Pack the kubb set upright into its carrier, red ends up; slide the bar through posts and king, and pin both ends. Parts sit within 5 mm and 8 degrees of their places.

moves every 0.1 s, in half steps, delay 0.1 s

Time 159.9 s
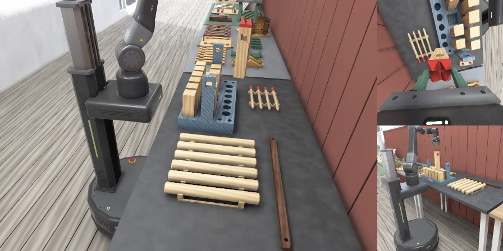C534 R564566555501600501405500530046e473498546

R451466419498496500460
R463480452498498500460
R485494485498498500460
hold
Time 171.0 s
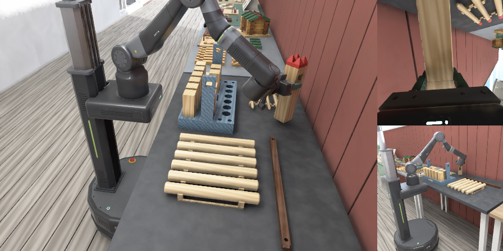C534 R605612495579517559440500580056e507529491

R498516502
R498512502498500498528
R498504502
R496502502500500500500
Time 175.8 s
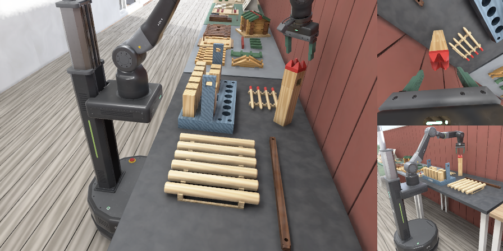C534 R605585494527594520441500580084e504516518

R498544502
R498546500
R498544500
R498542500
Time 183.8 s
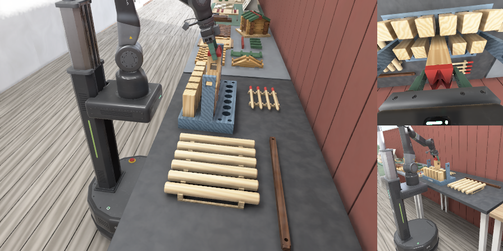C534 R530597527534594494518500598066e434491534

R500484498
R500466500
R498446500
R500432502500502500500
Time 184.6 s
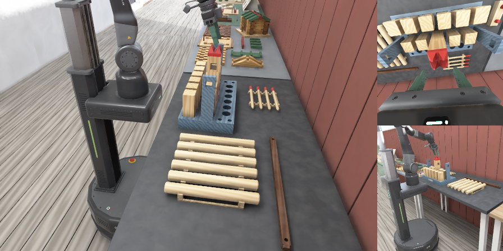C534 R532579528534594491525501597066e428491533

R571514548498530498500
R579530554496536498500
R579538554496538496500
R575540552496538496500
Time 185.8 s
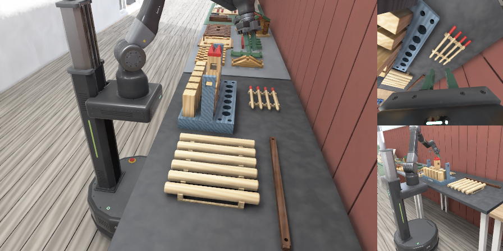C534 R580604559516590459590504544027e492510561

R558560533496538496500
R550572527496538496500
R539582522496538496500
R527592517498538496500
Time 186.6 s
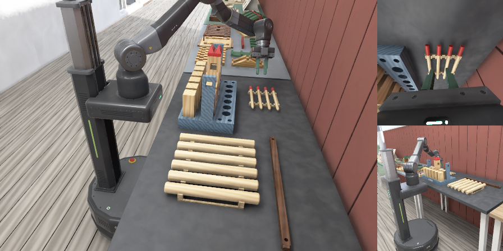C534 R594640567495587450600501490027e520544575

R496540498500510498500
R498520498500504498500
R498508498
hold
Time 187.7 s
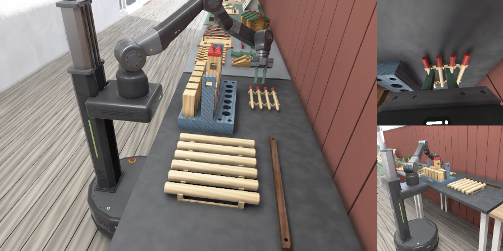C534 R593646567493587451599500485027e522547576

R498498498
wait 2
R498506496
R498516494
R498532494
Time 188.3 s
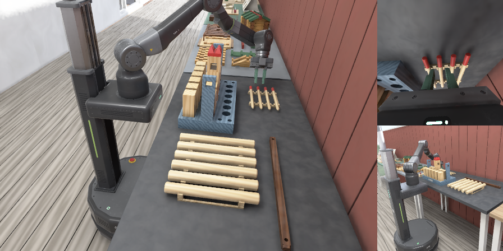C534 R593648567493587451599500485027e522548576

R498542496
R498538498500502500500
R498524498
hold
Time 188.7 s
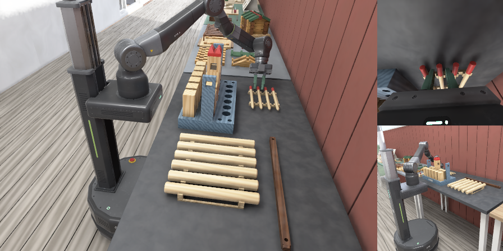C534 R593655566492587450599500484027e524553577

hold
R498498500
R498498500500500500473
hold
hold
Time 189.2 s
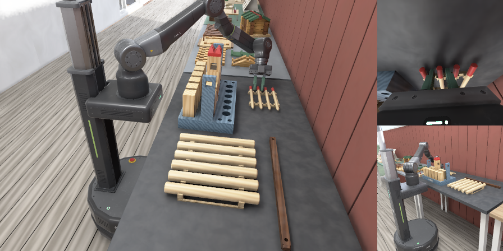C534 R593656567492586450599500484027e524553577

hold
hold
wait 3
R498488498
R498478498502498500500
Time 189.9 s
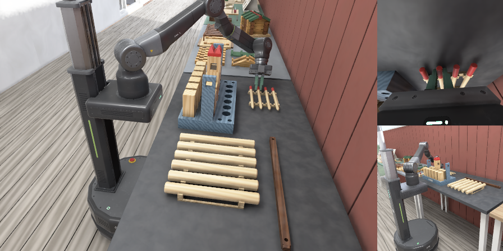C534 R593656567492586450599500484013e524552577

R498464498502494504500
R496454498505490510500
R494442498507484516500
R494434496509478520500
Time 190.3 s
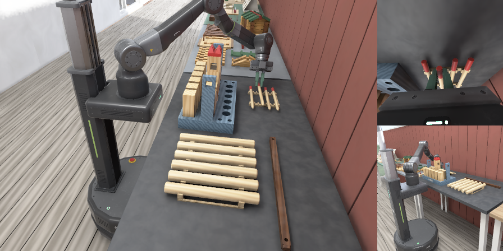C534 R593646566490588453599507492013e522547575

R489430491511476523500
R483432483511474525500
R479436477511474525500
R474440471509474526500
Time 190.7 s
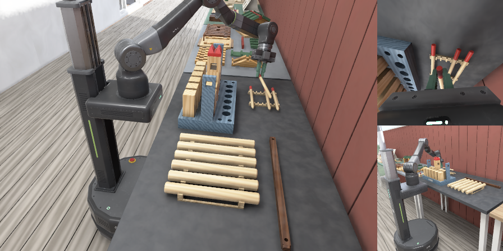C534 R591633564484589457597522510013e519539570

R470446468509474526500
R468450464511474525500
R468456460511474525500
R468460458511474525500
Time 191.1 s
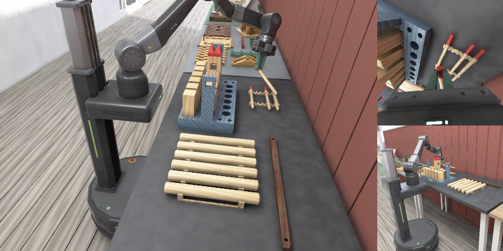C534 R585622557476589461587538531013e516532564

R464464458512474527500
R463466456511474525500
R463468456511474525500
R463470454509474526500
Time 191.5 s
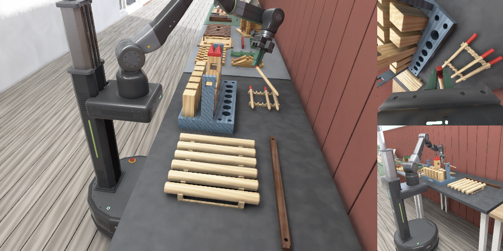C534 R576614547465586463568550553013e513527559

R463472454509474526500
R463474454511474525500
R463476452511474525500
R463478452511472525500
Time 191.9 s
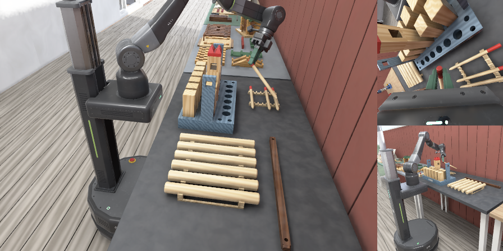C534 R570609539458582462549556567013e511523554

R463476452511472525500
R463476452509474526500
R465476452509474526500
R465474452511474525500
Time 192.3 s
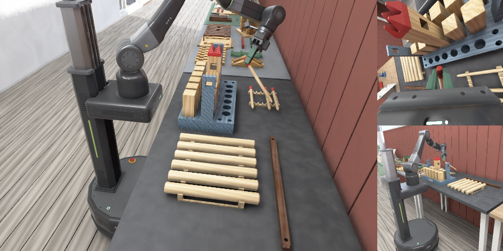C534 R563605528451577459523556579013e508520550

R465476452511474525500
R465476450511474525500
R465474450511474525500
R467472448511472523500
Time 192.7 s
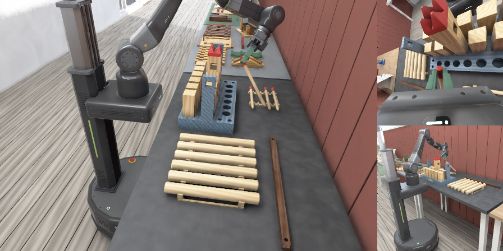C534 R556600518445571456496550586013e505516545

R467474448509472524500
R467474450509474526500
R467474448511474525500
R467474446511474525500
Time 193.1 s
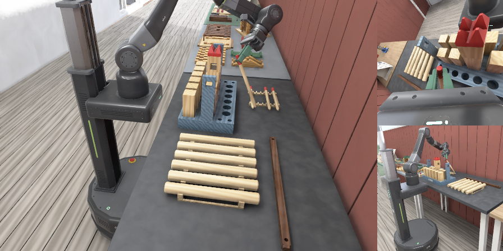C534 R548594505442564449467538586013e502513541

R465474444511474525500
R467476444511472525500
R465476444509472524500
R463480442509474524500
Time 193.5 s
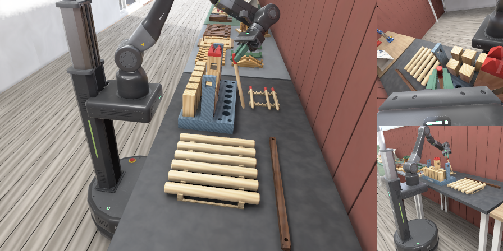C534 R542589495441558444447524581013e497509537

R463484440511474525500
R465490440511474525500
R469502448509478520500
R476512459507482516500
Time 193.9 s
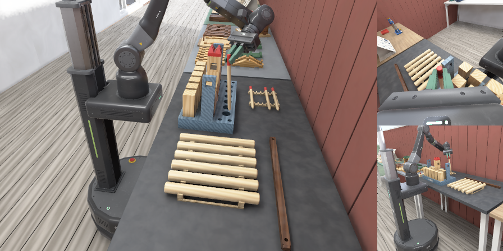C534 R535587482443552437429507570013e493507533

R485518477505488510500
R491518490502494506500
R496512498500498502500
hold
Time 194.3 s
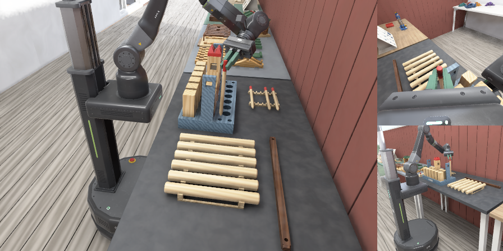C534 R532590477444550434424500565013e493507531

R498498500
hold
R498500500
R498506500
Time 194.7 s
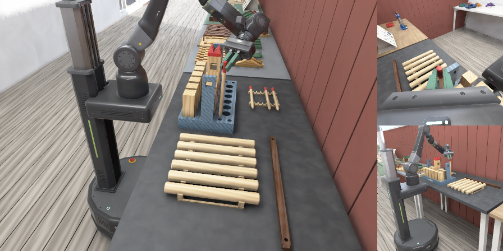C534 R532591477444550434424500565013e493507531

R498512500
R496514500
R496514500
R498514500
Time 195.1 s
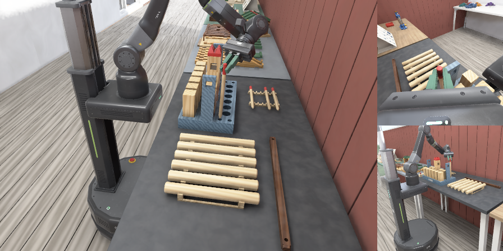C534 R532593477444550434424500565013e495508531

R498516500
R498520502
R498526500
R498530496502500500500
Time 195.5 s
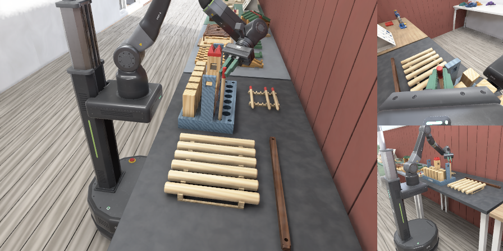C534 R532597477444550434424500565013e497510531

R496530492504500498500
R496526492
R496520494
R498510496500500500500
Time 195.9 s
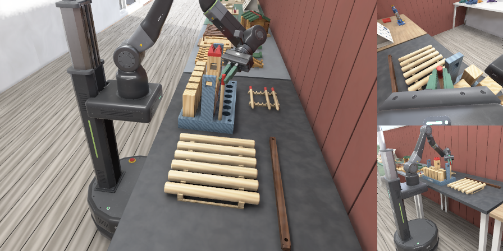C534 R532604476444552435424499565013e500511530

hold
hold
hold
R498500498498498500511
hold
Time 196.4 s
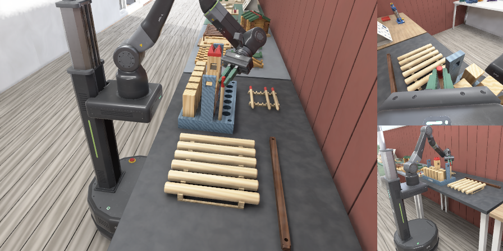C534 R532605476445552435423499564013e500511530

R498500500498500500500
hold
R498498500
hold
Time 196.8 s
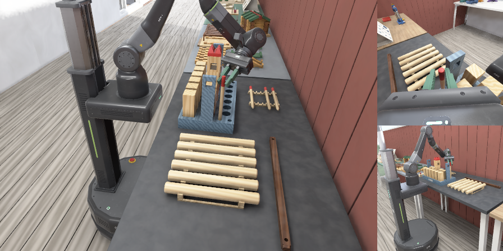C534 R532605476444552435424499565024e500512530

R498494500
R498488500
R498476500
R498462500
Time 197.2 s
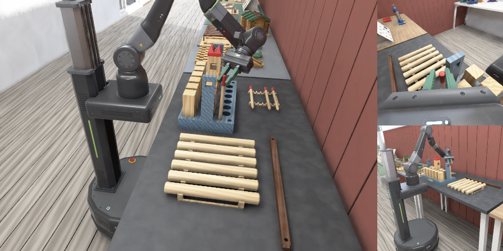C534 R532602476444552435424499565024e499511530

R498452500
R498450500
R498458502
R498470502
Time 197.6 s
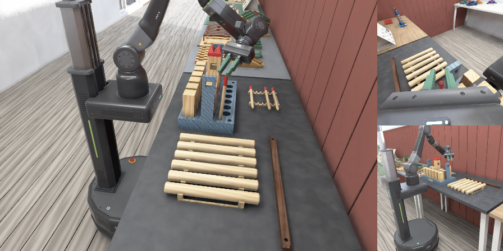C534 R532592476445552435424499565024e493507531

R498482500
hold
hold
hold
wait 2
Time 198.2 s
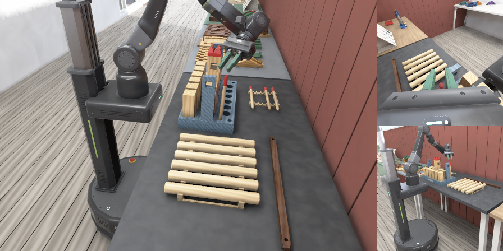C534 R532590476444552435424499565024e492507531

R498500502
hold
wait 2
R498498500502500498503
R498498500506500496500
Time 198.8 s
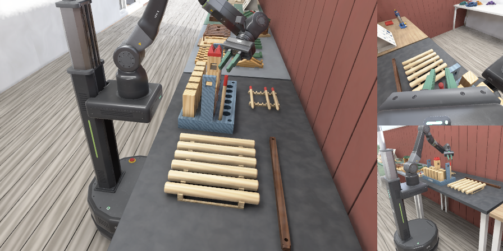C534 R532590476445553436424499565024e492506531

R498498502510500491500
R500500504515500487500
R500500504521500483500
R502500504525500479500
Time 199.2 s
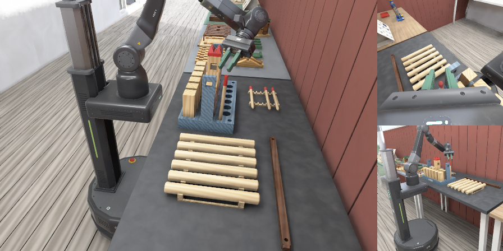C534 R532591477451566443424499564027e487504530

R502498504527502476500
R502498506527502476500
R502500508529500476500
R502500508529500476500
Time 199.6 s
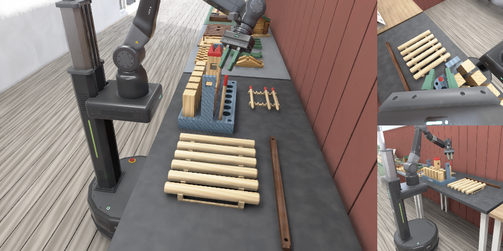C534 R533591478462582457424499565027e479500528

R504498506529500476500
R504498508527500476500
R507498510527502476500
R509500510529502476500
